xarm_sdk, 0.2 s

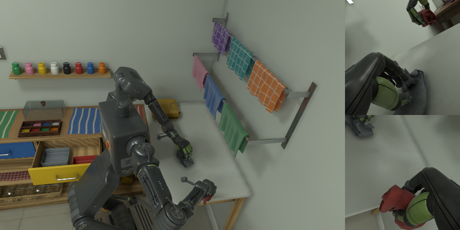R 355 -325 246, 8 4 -100, 84 54 9, 14, tips 14 26 125, 22 54 126, 4 56 126, -13 49 122, -28 50 109. L 411 -19 201, 16 -50 -85, -25 81 -53, 21, tips 15 -29 124, 21 -65 125, 4 -65 125, -13 -66 122, -27 -68 109. Base. Camera -252 -944 1383, 40 69 -60, 90 -43 10
right.set_servo_cartesian([354.6, -325.4, 245.9, 175.0, 0.2, 123.0])
right.set_gripper_position(124)
right.move_thumb(13.5, 25.7, 124.6)
right.move_index(21.5, 53.9, 126.1)
right.move_middle(3.7, 55.7, 125.6)
right.move_ring(-12.9, 48.9, 122.3)
right.move_little(-27.8, 49.6, 109.2)
left.set_servo_cartesian([411.0, -18.8, 200.9, -148.3, 0.2, -162.5])
left.set_gripper_position(190)
left.move_thumb(14.9, -28.7, 124.4)
left.move_index(20.8, -65.2, 125.5)
left.move_middle(3.8, -65.1, 125.3)
left.move_ring(-12.7, -66.0, 121.7)
left.move_little(-27.4, -68.0, 109.4)
base.move(0.0, 0.0, 0.0)

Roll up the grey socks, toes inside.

right.set_servo_cartesian([354.8, -325.6, 245.6, 175.0, 0.2, 123.0])
right.set_gripper_position(2)
right.move_thumb(14.9, 29.7, 123.7)
right.move_index(21.1, 52.0, 125.5)
right.move_middle(3.8, 54.2, 124.9)
right.move_ring(-12.4, 48.5, 121.2)
right.move_little(-27.6, 50.5, 109.2)
left.set_servo_cartesian([407.3, -13.1, 205.3, -155.2, -0.2, -162.8])
left.set_gripper_position(215)
left.move_thumb(14.9, -26.7, 124.4)
left.move_index(20.8, -67.2, 125.6)
left.move_middle(3.8, -67.2, 125.3)
left.move_ring(-12.7, -67.5, 121.7)
left.move_little(-27.4, -69.1, 109.4)
base.move(-0.1, -0.1, 0.0)
